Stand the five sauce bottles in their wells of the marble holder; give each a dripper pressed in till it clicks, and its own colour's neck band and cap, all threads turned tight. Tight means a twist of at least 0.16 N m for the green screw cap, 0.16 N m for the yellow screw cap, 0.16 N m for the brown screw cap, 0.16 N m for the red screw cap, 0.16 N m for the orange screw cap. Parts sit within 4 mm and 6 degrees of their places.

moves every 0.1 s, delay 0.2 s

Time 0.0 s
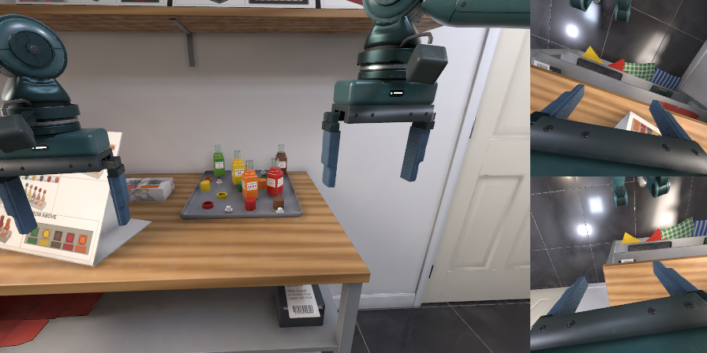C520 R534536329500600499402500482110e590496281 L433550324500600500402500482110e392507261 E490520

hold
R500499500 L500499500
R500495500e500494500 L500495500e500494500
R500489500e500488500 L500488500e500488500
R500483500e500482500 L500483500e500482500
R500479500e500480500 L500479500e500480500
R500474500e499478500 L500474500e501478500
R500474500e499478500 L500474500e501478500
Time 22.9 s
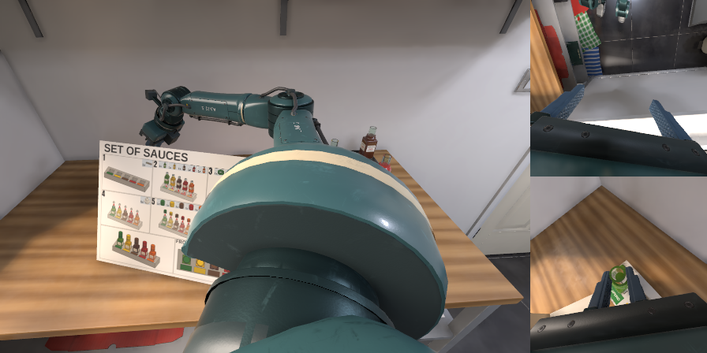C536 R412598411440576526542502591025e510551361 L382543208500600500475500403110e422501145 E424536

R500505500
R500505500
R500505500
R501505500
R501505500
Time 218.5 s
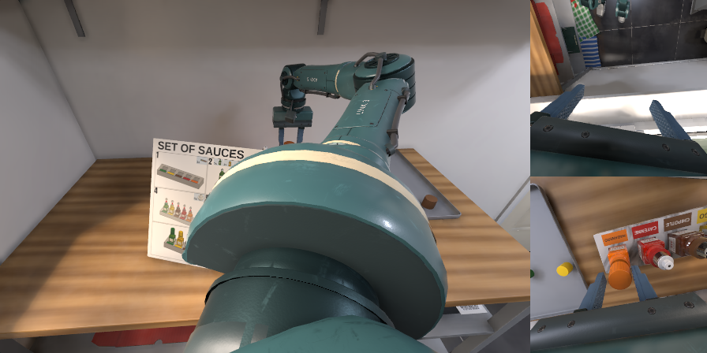C536 R518602418500600500401500486039e546533350 L382543208500600500475500403110e423500145 E424536

hold
R500500500500518500500e501502500
R500500500500541500490
R500500500500557501500
R500500500500562501500
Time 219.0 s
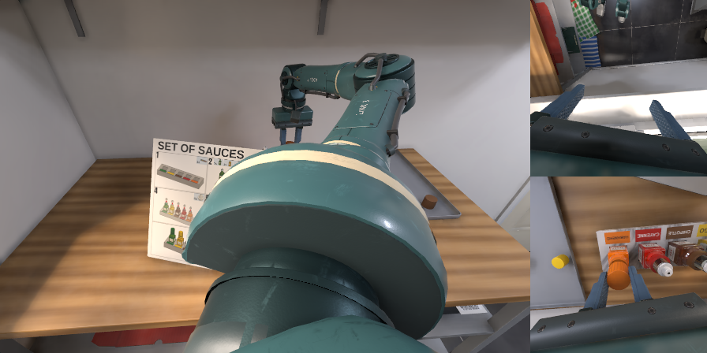C536 R518602418500600500401500484034e546534350 L382543208500600500475500403110e423500145 E424536

R500500500500562501500
R500500501500561501500e499498500
R500500501500561502500
R500500501500562501500
R499500500500562501500
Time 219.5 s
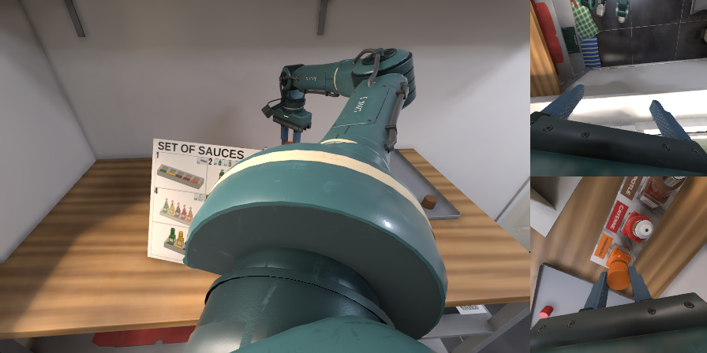C536 R518602418500600500438500578033e545532350 L382543208500600500475500403110e423500145 E424536

R499500501501562501500
R499500501501561501500e500496499
R500500501501562501500
R500500501501562501500
R500500501501562501500
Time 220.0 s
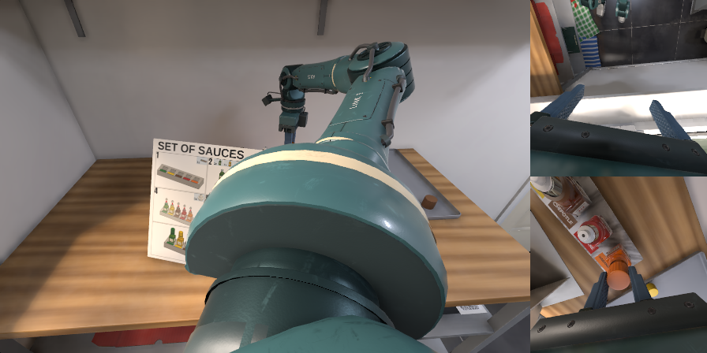C536 R518602418500600499542500591033e544530350 L382543208500600500475500403110e423500145 E424536

R500500501501562500500
R500500501500562500500e497496500
R500500501500561501500
R500500500500561501500
R500500500500562501500
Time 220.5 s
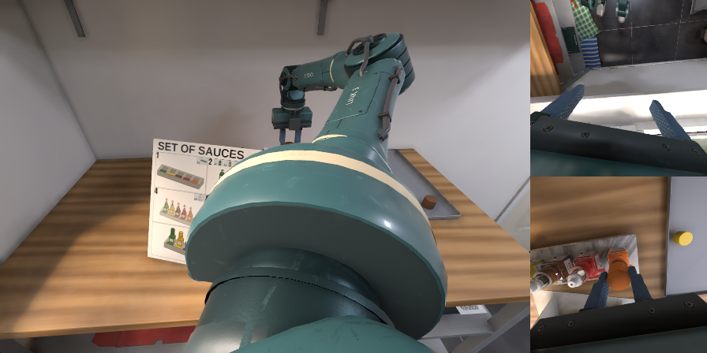C536 R518602418500600500600500503033e542527350 L382543208500600500475500403110e423500145 E424536

R500500500500562501500
R500500501500561501500e496494500
R499500501500561501500
R499500501500562501500
R499500501501562501500
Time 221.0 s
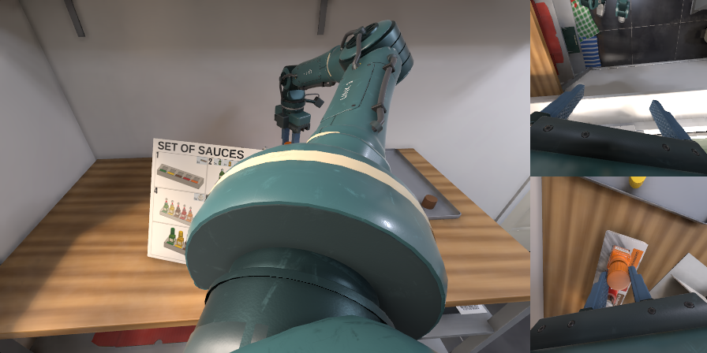C536 R518602418500600500548500412033e540523350 L382543208500600500475500403110e423500145 E424536

R500500501501562501500e496494500
R500500501501562501500
R500500501501555501500
R500500501501545501500
R500500501501528500500
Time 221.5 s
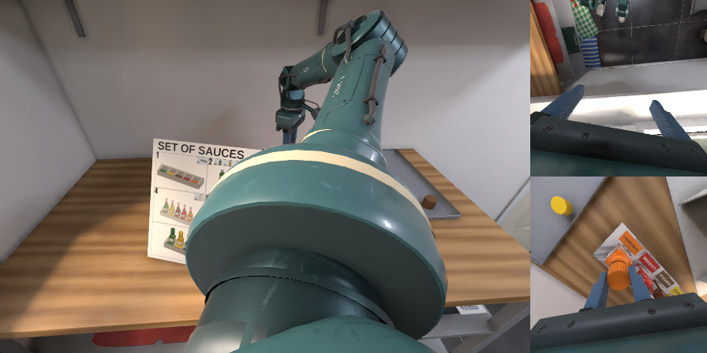C536 R518603418500600500444500417033e536520351 L382543208500600500475500403110e423500145 E424536

R500500501501513500500
hold
hold
R500500501500500500511
hold
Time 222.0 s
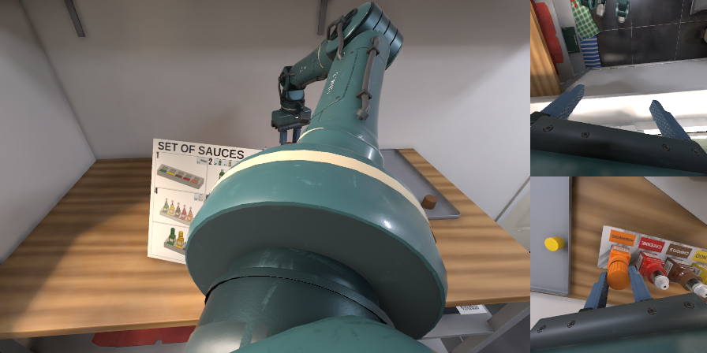C536 R518603418500600500413500450033e534518351 L382543208500600500475500403110e423500145 E424536

hold
hold
R501500499501499500500
R500500499501482500500
R500500500500459499500
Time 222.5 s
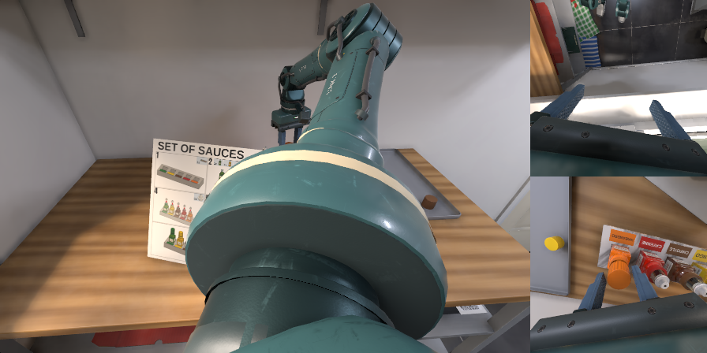C536 R517603418500600500413500450044e534518351 L382543208500600500475500403110e423500145 E424536

R500500500500444499500
R500500500500440499500e510510499
R500500500500440499500
R500500500501439499500
R501500500501440499500
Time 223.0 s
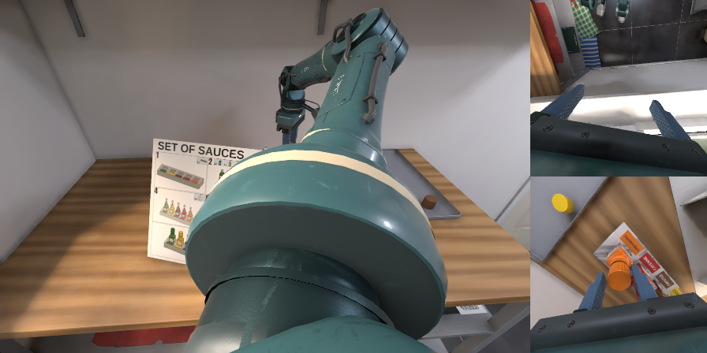C536 R518602418500600500466500406044e537520351 L382543208500600500475500403110e423500145 E424536

R500500500500439499500
R500500500500440499500
R500500500500440499500
R500500500501440499500e507507499
R500500500501439499500
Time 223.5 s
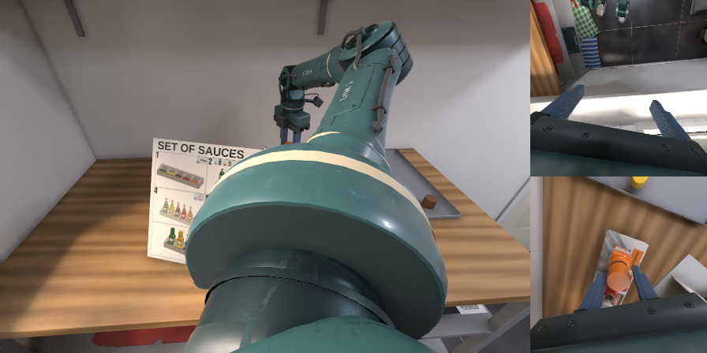C536 R518602418500600500567500426044e540524350 L382543208500600500475500403110e423500145 E424536

R500501500500439499500
R500501500500440499500
R500500500500440499500
R500500500500439499500e505507498
R500500500500439499500
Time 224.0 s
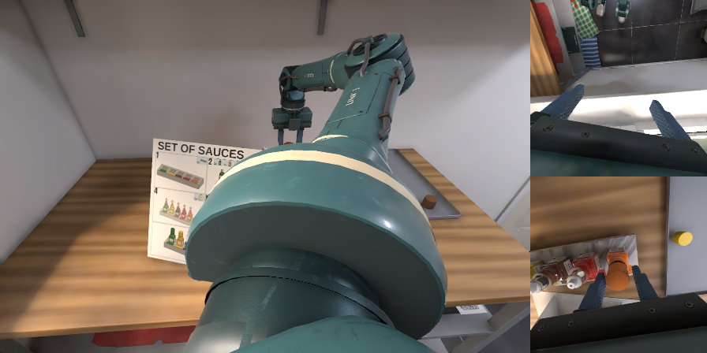C536 R518603418500600500597500524044e543527350 L382543208500600500475500403110e423500145 E424536

R500500500500439500500
R501500500501440500500
R501500500501440499500
R500500500501440499500e503506500
R499500500500440499500
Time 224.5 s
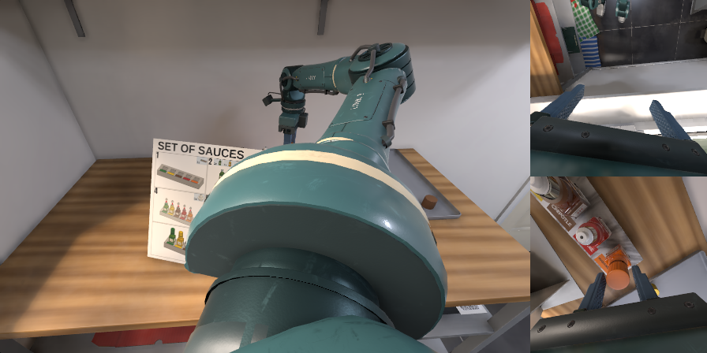C536 R518603418500600500523500597044e544530350 L382543208500600500475500403110e423500145 E424536

R500500500500439499500
R501500500500440499500
R500500500500446499500
R500500500500455499483e502506500
R500500500500472500500
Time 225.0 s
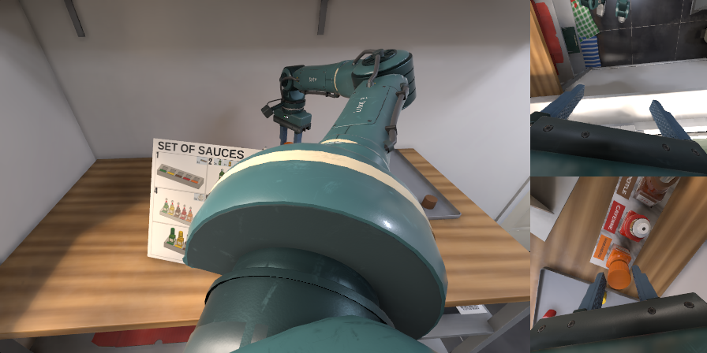C536 R518603418500600500426500567044e546532350 L382543208500600500475500403110e423500145 E424536

R500500500500488500500
hold
R500500500500501500500
R500500500500518500500
R500500500500542500490
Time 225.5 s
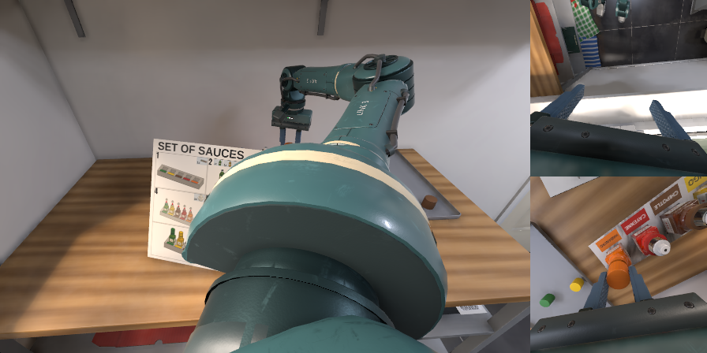C536 R518603418500600500404500528034e546534350 L382543208500600500475500403110e423500145 E424536

R500500500500557501500
R500500500500561501500
R500500500500562502500e499496500
R499500501500563502500
R499500501500562501500
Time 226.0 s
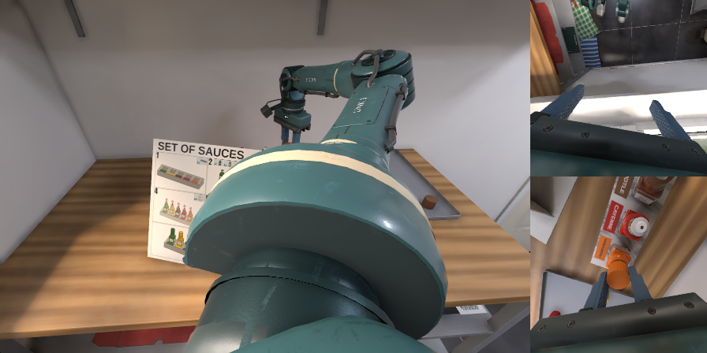C536 R518603418501600500445500584033e545532350 L382543208500600500475500403110e423500145 E424536

R499500501501562501500e500497500
R500500501501562501500
R500500501501562501500
R500500501501563501500
R500500501501562501500
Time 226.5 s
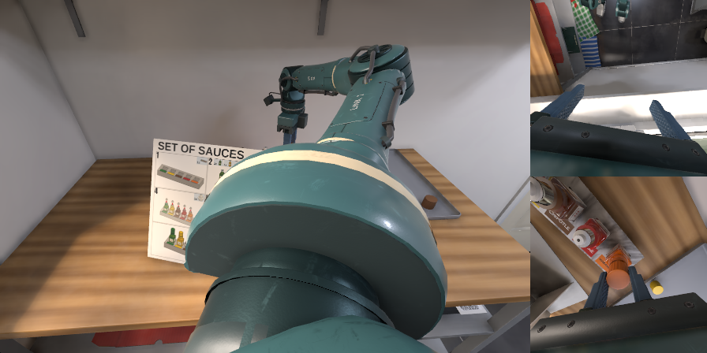C536 R518603418500600499551500586033e544530350 L382543208500600500475500403110e423500145 E424536

R500500501501562501500
R500500501500563501500e497496501
R500500501500562501500
R500501501500562501500
R500501500500562501500
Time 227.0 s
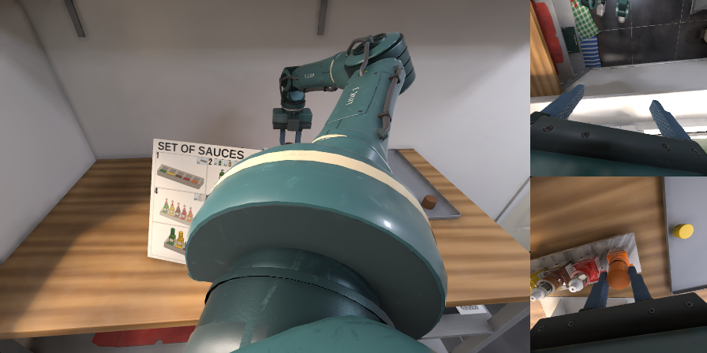C536 R518603418500600500600500493033e542527350 L382543208500600500475500403110e423500145 E424536

R499501501500563501500
R499501501500563501500e496495500
R499501501500562501500
R499501501501553501500
R500501501501542501500
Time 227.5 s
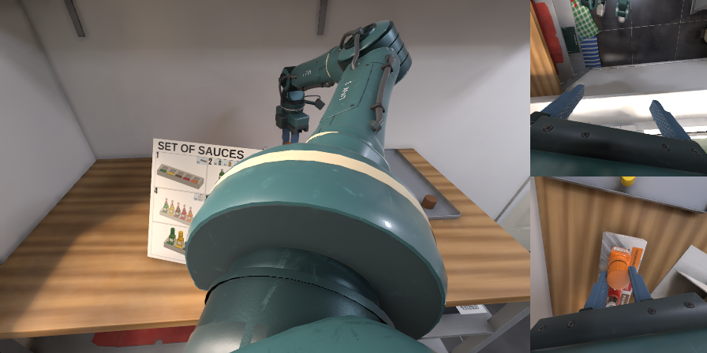C536 R518603418500600500537500407033e539523351 L382543208500600500475500403110e423500145 E424536

R500500501501534501500
R500500501501532501500
R500500501501532501500
R500500501501532501500e499498501
R500500501500524500500
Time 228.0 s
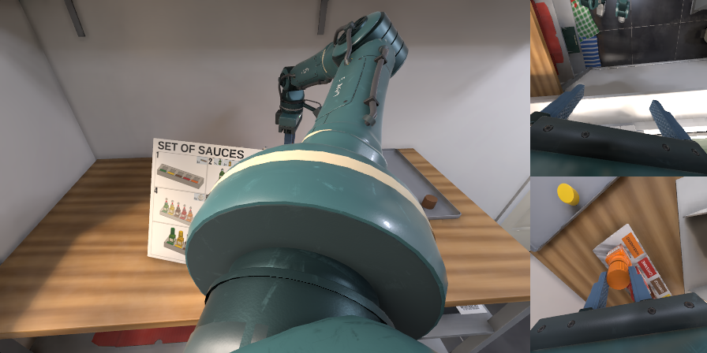C536 R518603418500600500464500407033e537521351 L382543208500600500475500403110e423500145 E424536

R500500501500512500500
hold
hold
R501500501501502500512
hold
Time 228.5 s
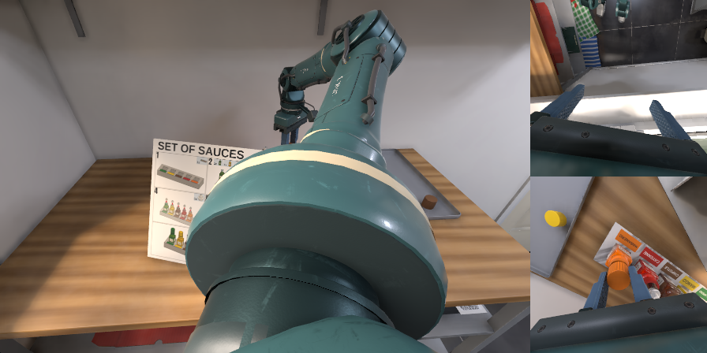C536 R517603418500600500437500422034e536520351 L382543208500600500475500403110e423500145 E424536

hold
hold
R500497499
R500489499
R501480500500498500500
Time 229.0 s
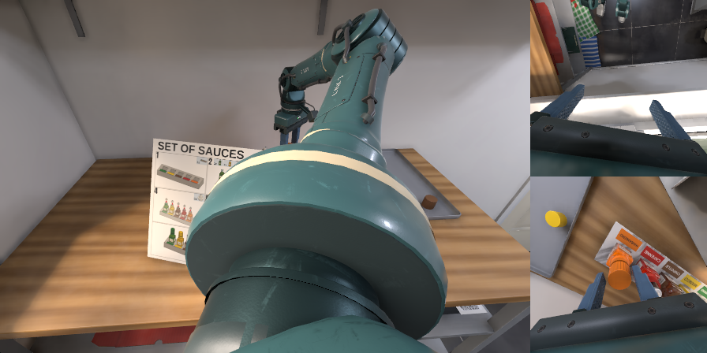C536 R518603418500600501436500423046e537520351 L382543208500600500475500403110e423500145 E424536

R504476500500493498500
R510479500500489496500
R518489501499485495500
R526499502499482494500
R533509503500478493500
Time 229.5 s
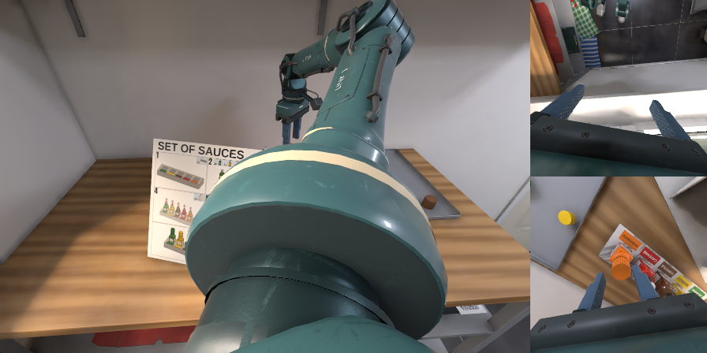C536 R519594418502600501443502418046e537516349 L382543208500600500475500403110e423500145 E424536

R536515504500476493500
R537519503500474492500
R537522503500473491500
R536524504500473491500
R535526504500473491500
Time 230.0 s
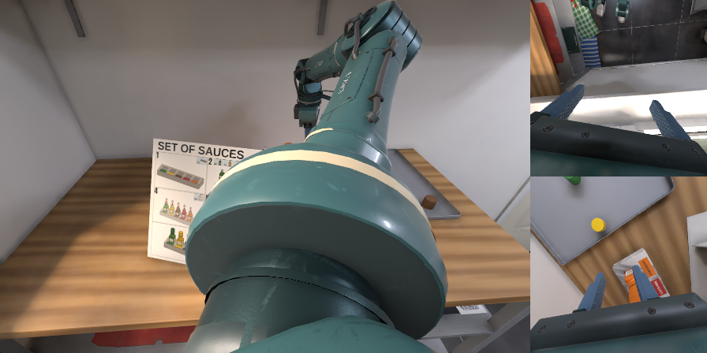C536 R536599420513599503479506402046e540518348 L382543208500600500475500403110e423500145 E424536

R532528504500473492500e508513501
R528529503500474492500e507514502
R523530503500475492500e504514503
R517530503500477492500
R510528503500481494500
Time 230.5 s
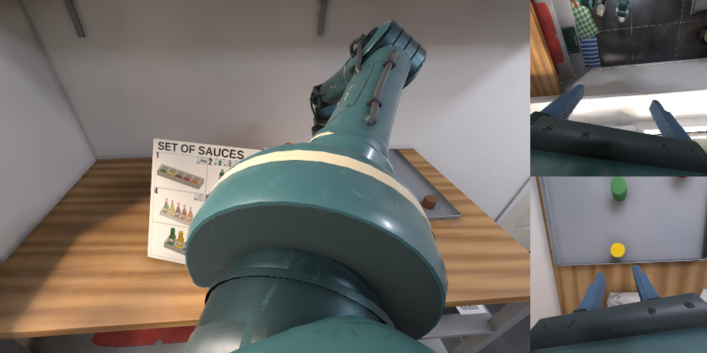C536 R553613421524596512528505404046e543524349 L382543208500600500475500403110e423500145 E424536

R506523502500485495500
R503512501500492497500
R501503500500497499500
hold
hold
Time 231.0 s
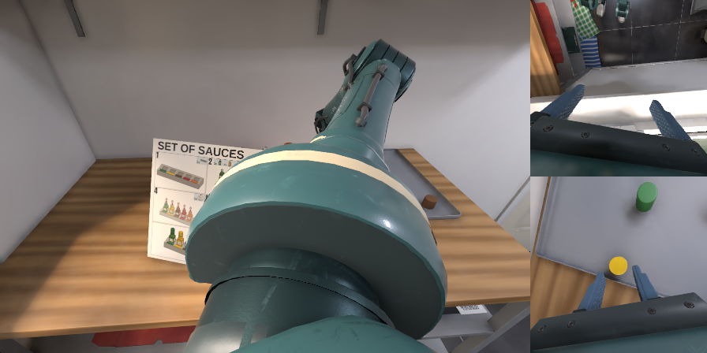C536 R559625422528594519556500417046e543529351 L382543208500600500475500403110e423500145 E424536

R504503503
R509506506
R509511506
R507513504
R503514502
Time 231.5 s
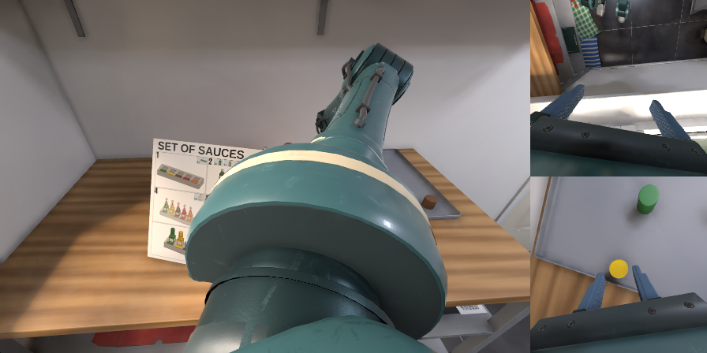C536 R560626424528594519556500417046e542531351 L382543208500600500475500403110e423500145 E424536

R501513501
hold
R500503500
hold
R500500500500500500482
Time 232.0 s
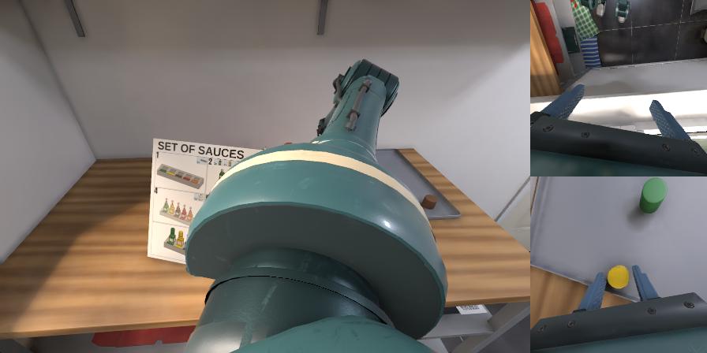C536 R562632425528594519556500417046e540536353 L382543208500600500475500403110e423500145 E424536

hold
hold
hold
hold
hold
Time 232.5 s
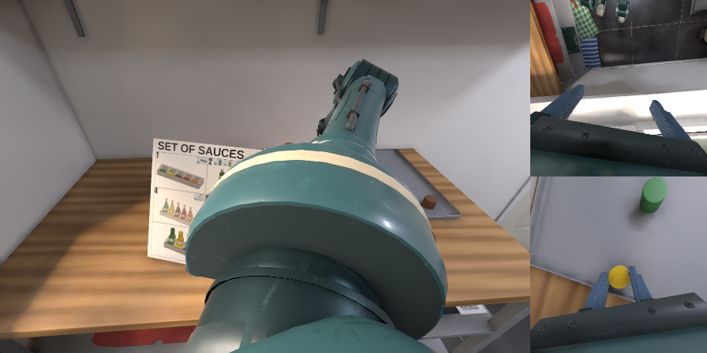C536 R562632425528594519556500417034e540537353 L382543208500600500475500403110e423500145 E424536

R500489500500500500490
R500476500500498500500
R498461498500493500500
R493451497500487500500e520466479
R485447493500483500500
R476450488500482500500
